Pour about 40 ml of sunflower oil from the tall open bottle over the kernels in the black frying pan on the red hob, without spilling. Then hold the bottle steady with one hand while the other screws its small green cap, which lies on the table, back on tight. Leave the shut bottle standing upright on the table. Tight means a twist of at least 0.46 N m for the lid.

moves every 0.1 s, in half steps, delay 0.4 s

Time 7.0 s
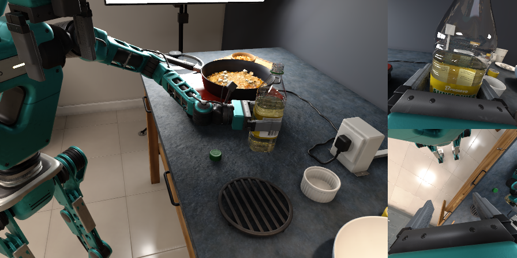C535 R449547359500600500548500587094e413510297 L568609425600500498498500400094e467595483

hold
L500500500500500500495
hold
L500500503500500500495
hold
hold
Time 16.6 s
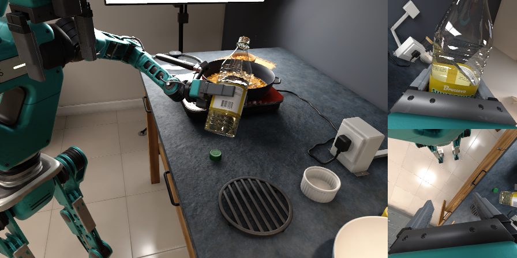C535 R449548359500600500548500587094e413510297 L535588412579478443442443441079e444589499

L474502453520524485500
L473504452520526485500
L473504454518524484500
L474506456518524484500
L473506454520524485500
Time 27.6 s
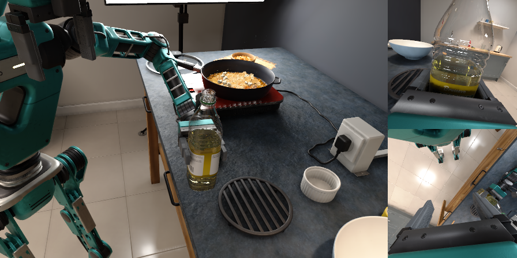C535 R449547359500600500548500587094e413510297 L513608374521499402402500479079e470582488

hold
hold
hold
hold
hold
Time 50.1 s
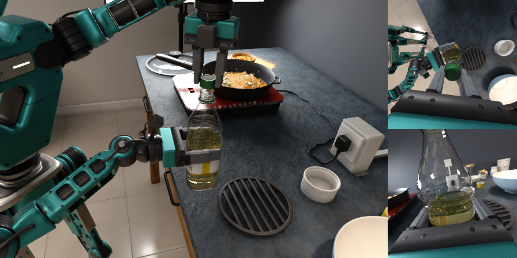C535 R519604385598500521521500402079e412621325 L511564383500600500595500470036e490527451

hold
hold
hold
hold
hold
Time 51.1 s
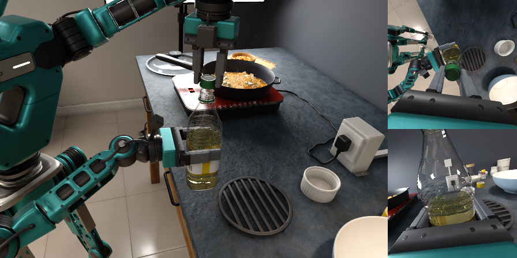C535 R519604385598500521521500402079e412621325 L511564383500600500595500470036e490527451

hold
hold
hold
hold
hold
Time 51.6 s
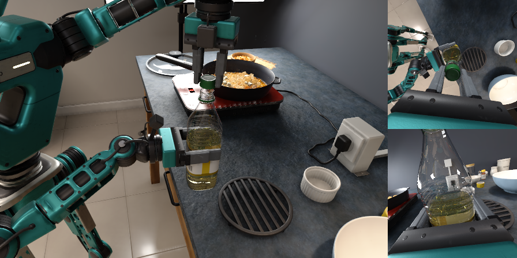C535 R519604385598500521521500402079e412621325 L511564383500600500595500470036e490527451

hold
hold
hold
L500500500500500500490
L500504500
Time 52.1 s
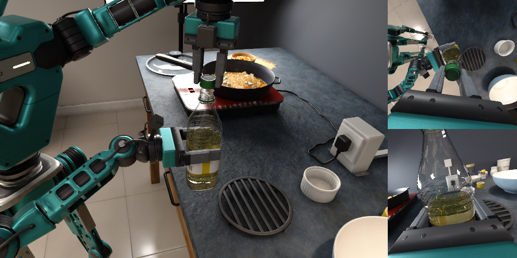C535 R519604385598500521521500402079e412621325 L511564383500600500595500470036e490527451

L500508497
L498510496
L497512497
L498512499
L500510500
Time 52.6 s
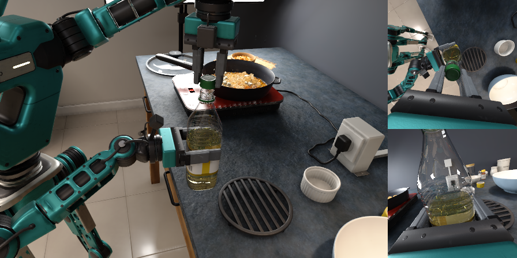C535 R519604385598500521521500402079e412621325 L511564383500600500595500470036e490527451

L500512500
L502516501
R500500500 L502500501
hold
R500500500 L500500500
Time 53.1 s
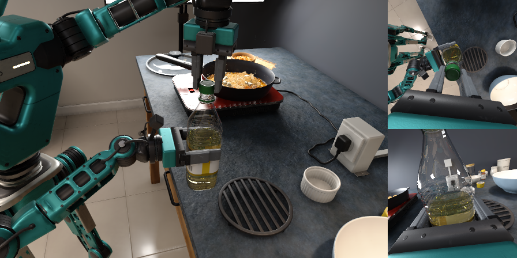C535 R519604385598500521521500402079e412621325 L511567382501600500595499470035e490528451

hold
hold
hold
hold
hold
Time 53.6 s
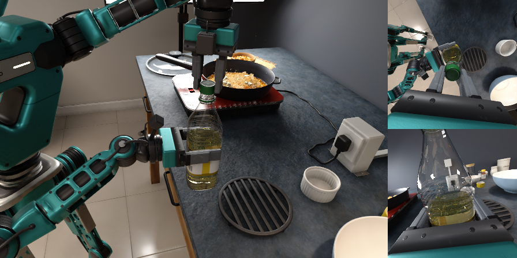C535 R519604385598500521521500402079e412621324 L511567383500600500595500470035e490528451

L500506500
L499510502
L500512503
L502512501
L500512500
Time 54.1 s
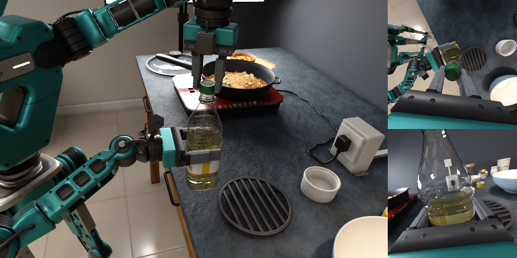C535 R519604385598500521521500402079e412621324 L511567382500600500595500470035e490528451

L500508500
hold
L500506500
hold
hold
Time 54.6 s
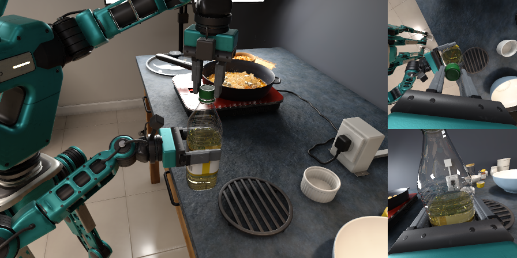C535 R519604385598500521521500402079e412621325 L511569383500600500595500470035e490530452

hold
L500506500502510501500
L500504500502530501500
L500504500500552500500
L500504500500574500500
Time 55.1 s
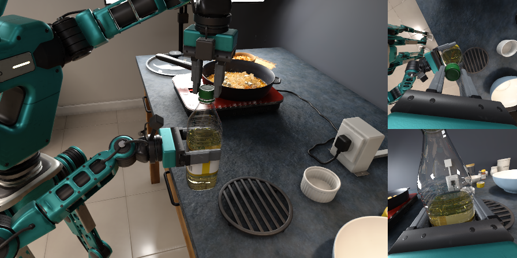C535 R519604385598500521521500402079e412621325 L511569383500600500595500470035e490530452

L500504500500590500500
L500504500500594500500
L500504500500594500500
L500504500500594500500
L500504500500594500500
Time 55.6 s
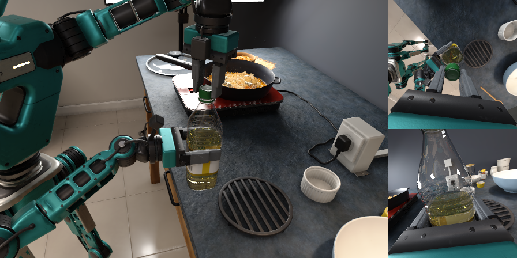C535 R519604385598500521521500402079e412621324 L511569383500600500573500431035e492532452

L500504500500594500500
L501502498500594500500
L501502498500594500500
L500504497500594500500
L500504497498594499500
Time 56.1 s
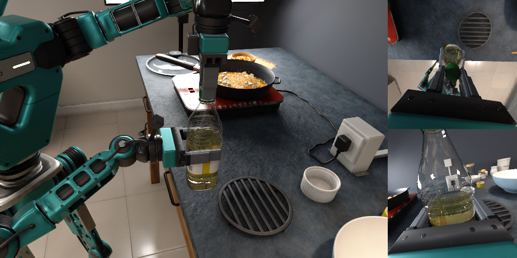C535 R519604385598500521521500402079e412621325 L511570383500600500494500400035e493535451

L500504497500594500500
L501504498499594502500
L500502497499594502500
L498504499500594500500
L500504497500596500500
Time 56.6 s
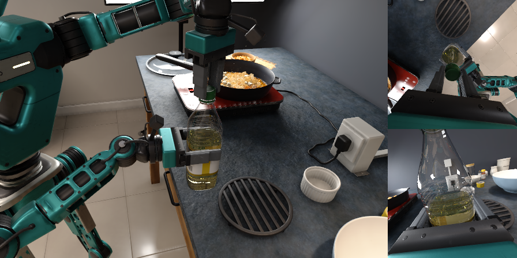C535 R519604385598500520520500402079e412621325 L511570383500600501420500440035e494538450

L500504497499596502500
L500504497499594502500
L498504499499594502500
L498504499499594502500
L498504499500594503500
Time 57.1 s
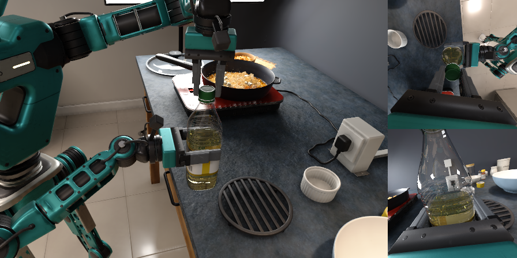C535 R519604385598500520520500402079e412621325 L511570383500600501403500523035e495541450

L498504499502586501500
L497504497502570501500
L498504499500558503500
L498504499500554503500
L498504499502552501500
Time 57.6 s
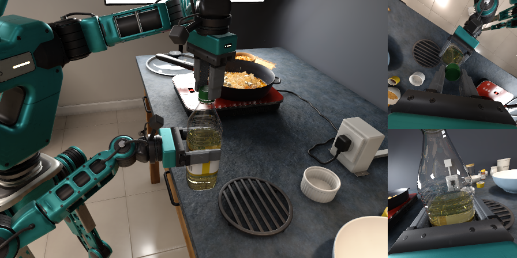C535 R519604385598500520520500402079e412621325 L511570383501600500454500589035e496544449

L498506499502552501500
L498506499502554501500
L497504500502556501500
L497504500502550501500
L499504502502538501500
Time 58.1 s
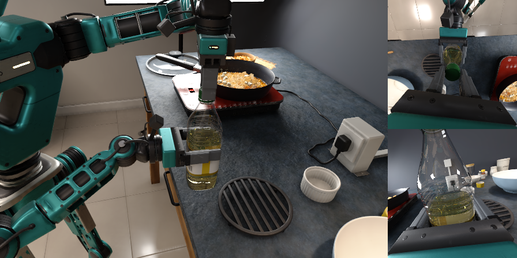C535 R519604385598500520520500402079e412621325 L511570383501600500504500600035e496545448

L499504502502528501500
L500504500502524501500
L500504500500524500500
R500500500500500500500 L500500500500496500500
L500500500500488500500
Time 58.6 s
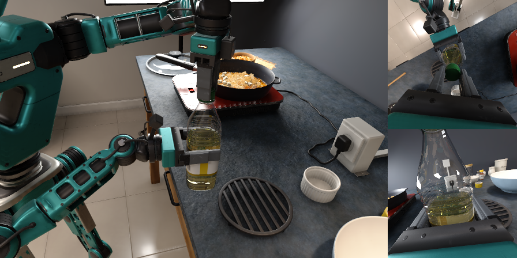C535 R519604384598500518518500402079e412621326 L511570383500600500540500592036e497546448

R501500498
hold
hold
hold
hold
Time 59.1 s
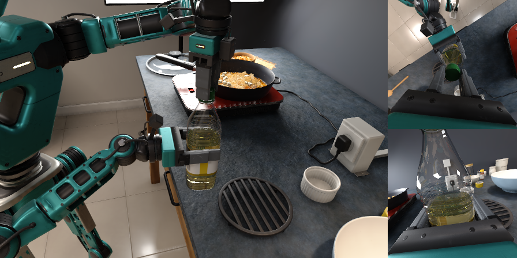C535 R518604385598500519519500402079e412621325 L511570383500600500543500590035e497546448

R501500498500504500505
hold
L500500500500502500500
L500500500500506500500e496490507
L500500500498508499500e495486509
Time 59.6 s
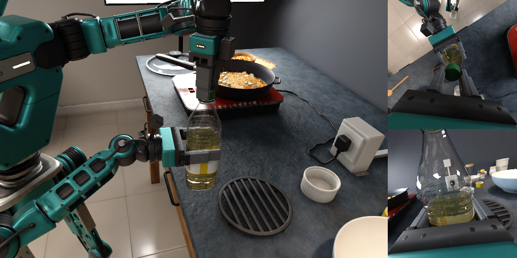C535 R518604385598500519519500402079e412621325 L511570383500600500543500590035e497546448

L500500500498510499500e497490503
R500500500500498500500 L500500500500510500500
R500500500
hold
hold
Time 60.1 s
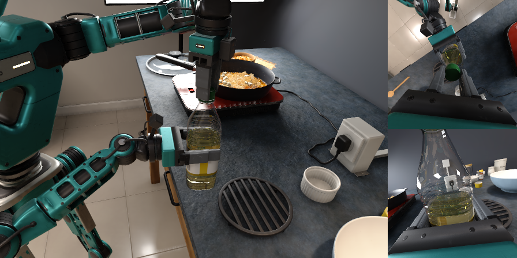C535 R519604384599500517517500401079e412621327 L511570383500600500546500589035e496544449

hold
hold
hold
hold
hold
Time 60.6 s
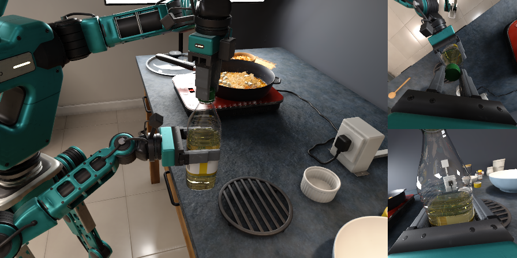C535 R519604384599500516516500401079e412621327 L511570383500600500548500588035e496544449

hold
hold
hold
hold
hold
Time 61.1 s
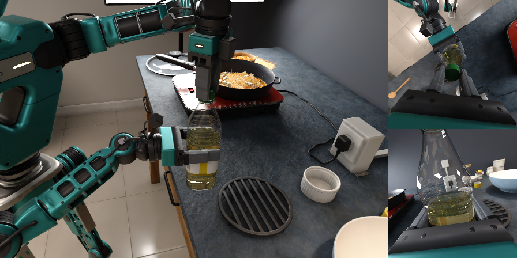C535 R519604384599500516516500401079e412621327 L511570383500600500548500588035e496544449

hold
hold
hold
hold
hold
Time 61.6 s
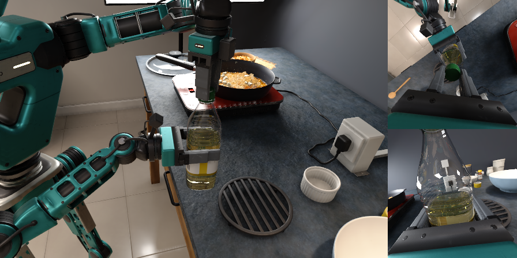C535 R519604384599500516516500401079e412622327 L511570383500600500548500588035e496544449

hold
hold
hold
hold
hold
